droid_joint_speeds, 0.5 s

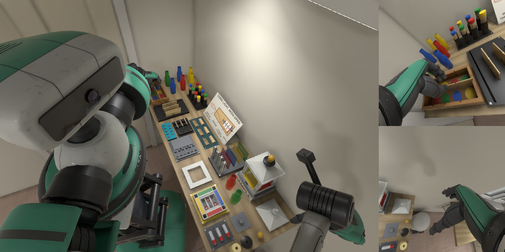R joints 113 40 -103 93 -104 68 -123, 576 -133 384, 0 0 -100, 100 0 0, 96, tips 15 -12 123, 21 106 124, 4 106 125, -13 107 122, -28 104 102. L joints -46 16 78 87 79 -56 -44, 11 711 93, 11 5 -99, -78 -61 -12, 13, tips 15 -33 124, 23 -61 126, 6 -61 126, -10 -40 65, -22 -39 59. Torso joints 362. Base. Camera 254 -248 894, -1 62 -78, 100 3 1

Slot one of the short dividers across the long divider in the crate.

[0.00, 0.00, 0.00, 0.00, 0.00, 0.00, 0.00, 0.00, 0.000, 0.000, 0.000, 0.000, 0.000, 0.000, 0.000, 0.000, 0.000, 0.000, 0.000, 0.000, 0.000, 0.000, 0.000, 0.08, -0.34, -0.14, 0.65, -1.03, 0.14, 1.33, 0.86, 0.000, 0.000, 0.000, 0.000, 0.000, 0.000, 0.000, 0.000, 0.000, 0.000, -0.002, 0.001, 0.000, 0.000, 0.000, 0.000, 0.000, 0.000, 0.000]
